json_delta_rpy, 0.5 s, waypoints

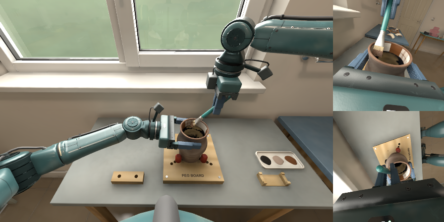R 456 -156 241, 1 0 -100, -100 10 -1, 11. L 434 -97 150, -1 -99 -12, -100 1 0, 93. Base. Head 0 40. Camera 114 0 518, 77 0 -64, 0 -100 0

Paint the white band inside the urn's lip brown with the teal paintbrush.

{"right": {"position": {"x": -3.0, "y": -0.8, "z": 1.9}, "rotation": {"roll": -0.1, "pitch": 0.1, "yaw": -0.1}, "grip": 0.00}, "left": {"position": {"x": -0.7, "y": -1.1, "z": 0.1}, "rotation": {"roll": 0.0, "pitch": 0.1, "yaw": -0.2}, "grip": 0.75}, "base": {"forward": -0.2, "left": 0.1, "turn_left": 0.0}, "head": {"pan": -0.1, "tilt": 0.0}}
